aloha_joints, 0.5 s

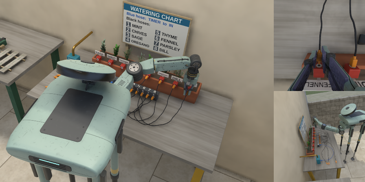R joints 15 109 90 59 -107 -100 -66, 667 -454 133, 0 0 -100, 16 99 0, 13. Torso joints 591. Base. Camera -701 -386 1320, 72 14 -67, 25 -97 6
[0.257, 1.907, 1.570, 1.038, -1.860, -1.740, -1.153, 0.11, 0.591, 0.000, 0.000, 0.000]

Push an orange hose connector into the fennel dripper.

[0.295, 1.895, 1.578, 0.937, -1.840, -1.755, -1.098, 0.00, 0.591, 0.000, 0.000, 0.000]
